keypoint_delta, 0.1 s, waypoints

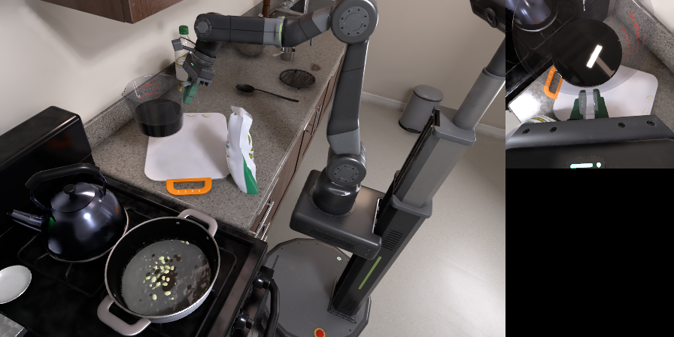R -161 543 865, -38 90 -22, -50 0 87, 12. Camera 1685, 6 69 72, 100 -8 0

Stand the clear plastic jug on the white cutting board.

R500547554491497506503497485
